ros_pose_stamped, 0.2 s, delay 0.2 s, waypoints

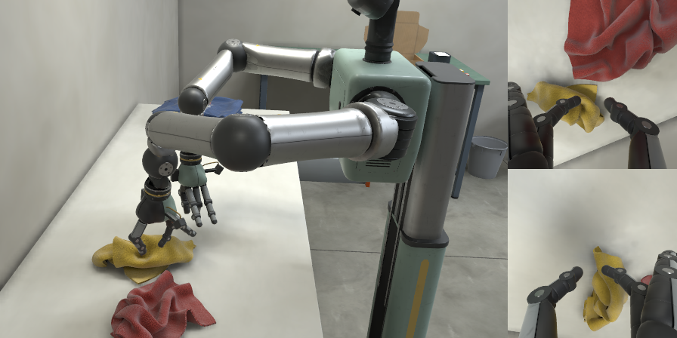R 506 -41 904, -1 9 -100, -54 84 8, 27, tips 0 -23 145, 23 98 133, 0 21 146, -23 101 130. L 569 186 936, 12 -10 -99, 72 70 2, 34, tips 0 27 145, 23 -102 130, 0 -25 147, -23 -103 129. Base. Camera 344 1246 1625, -1 -91 -41, -100 -1 5
right_pose: {position: {x: 0.5061, y: -0.0408, z: 0.9045}, orientation: {x: -0.280, y: 0.959, z: 0.046, w: 0.010}}
right_gripper: {position: 0.0273}
right_thumb: {thumb_x: 0.0000, thumb_y: -0.0235, thumb_z: 0.1446}
right_index: {index_x: 0.0230, index_y: 0.0979, index_z: 0.1333}
right_middle: {middle_x: 0.0000, middle_y: 0.0215, middle_z: 0.1461}
right_ring: {ring_x: -0.0230, ring_y: 0.1014, ring_z: 0.1303}
left_pose: {position: {x: 0.5688, y: 0.1861, z: 0.9360}, orientation: {x: 0.388, y: 0.918, z: -0.022, w: 0.076}}
left_gripper: {position: 0.0342}
left_thumb: {thumb_x: 0.0000, thumb_y: 0.0269, thumb_z: 0.1453}
left_index: {index_x: 0.0230, index_y: -0.1017, index_z: 0.1300}
left_middle: {middle_x: 0.0000, middle_y: -0.0251, middle_z: 0.1469}
left_ring: {ring_x: -0.0230, ring_y: -0.1026, ring_z: 0.1291}
base: {forward: 0.0000, left: 0.0000, turn_left: 0.000}

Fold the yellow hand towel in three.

right_pose: {position: {x: 0.5168, y: -0.0184, z: 0.8735}, orientation: {x: -0.249, y: 0.968, z: 0.042, w: -0.010}}
right_gripper: {position: 0.0278}
right_thumb: {thumb_x: 0.0000, thumb_y: -0.0239, thumb_z: 0.1447}
right_index: {index_x: 0.0230, index_y: 0.1022, index_z: 0.1289}
right_middle: {middle_x: 0.0000, middle_y: 0.0218, middle_z: 0.1462}
right_ring: {ring_x: -0.0230, ring_y: 0.1036, ring_z: 0.1281}
left_pose: {position: {x: 0.5832, y: 0.1743, z: 0.9214}, orientation: {x: 0.357, y: 0.932, z: -0.020, w: 0.065}}
left_gripper: {position: 0.0343}
left_thumb: {thumb_x: 0.0000, thumb_y: 0.0266, thumb_z: 0.1447}
left_index: {index_x: 0.0230, index_y: -0.1023, index_z: 0.1292}
left_middle: {middle_x: 0.0000, middle_y: -0.0255, middle_z: 0.1464}
left_ring: {ring_x: -0.0230, ring_y: -0.1030, ring_z: 0.1294}
base: {forward: -0.0002, left: -0.0003, turn_left: 0.000}
